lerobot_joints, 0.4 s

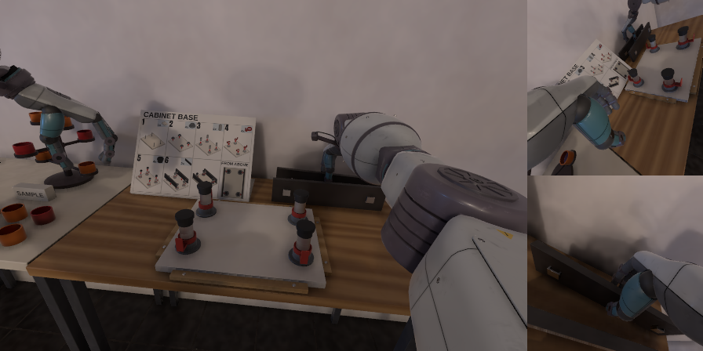R joints 123 7 -82 30 76 -56 12, 1104 -56 64, -1 1 -100, 98 21 -1, 33, tips 22 32 153, 34 85 155, 10 84 154. L joints 111 91 -56 119 95 -69 7, 608 455 216, 0 0 -100, -93 37 0, 52, tips 21 -22 153, 34 -94 155, 9 -94 155. Torso joints 289. Camera 283 -114 436, 85 32 -43, 38 -93 5
{"right_j1.pos": 123.2, "right_j2.pos": 7.3, "right_j3.pos": -82.0, "right_j4.pos": 29.7, "right_j5.pos": 75.7, "right_j6.pos": -55.6, "right_j7.pos": 12.1, "right_grip.pos": 28, "right_thumb_x.pos": 21.6, "right_thumb_y.pos": 31.6, "right_thumb_z.pos": 153.4, "right_index_x.pos": 33.6, "right_index_y.pos": 85.2, "right_index_z.pos": 154.5, "right_middle_x.pos": 9.5, "right_middle_y.pos": 84.4, "right_middle_z.pos": 154.4, "left_j1.pos": 110.7, "left_j2.pos": 91.3, "left_j3.pos": -56.4, "left_j4.pos": 118.6, "left_j5.pos": 95.1, "left_j6.pos": -69.3, "left_j7.pos": 7.1, "left_grip.pos": 44, "left_thumb_x.pos": 21.3, "left_thumb_y.pos": -21.6, "left_thumb_z.pos": 153.1, "left_index_x.pos": 33.9, "left_index_y.pos": -94.4, "left_index_z.pos": 154.8, "left_middle_x.pos": 9.0, "left_middle_y.pos": -93.9, "left_middle_z.pos": 154.8, "t1.pos": 288.8}

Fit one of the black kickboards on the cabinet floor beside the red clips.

{"right_j1.pos": 123.0, "right_j2.pos": 7.2, "right_j3.pos": -82.0, "right_j4.pos": 29.7, "right_j5.pos": 75.6, "right_j6.pos": -55.4, "right_j7.pos": 12.2, "right_grip.pos": 22, "right_thumb_x.pos": 21.1, "right_thumb_y.pos": 35.3, "right_thumb_z.pos": 153.2, "right_index_x.pos": 33.6, "right_index_y.pos": 80.9, "right_index_z.pos": 154.3, "right_middle_x.pos": 9.4, "right_middle_y.pos": 80.2, "right_middle_z.pos": 154.2, "left_j1.pos": 110.7, "left_j2.pos": 91.3, "left_j3.pos": -56.4, "left_j4.pos": 118.6, "left_j5.pos": 95.1, "left_j6.pos": -69.3, "left_j7.pos": 7.1, "left_grip.pos": 44, "left_thumb_x.pos": 21.6, "left_thumb_y.pos": -22.2, "left_thumb_z.pos": 153.9, "left_index_x.pos": 33.9, "left_index_y.pos": -94.4, "left_index_z.pos": 154.7, "left_middle_x.pos": 9.0, "left_middle_y.pos": -93.9, "left_middle_z.pos": 154.7, "t1.pos": 288.8}
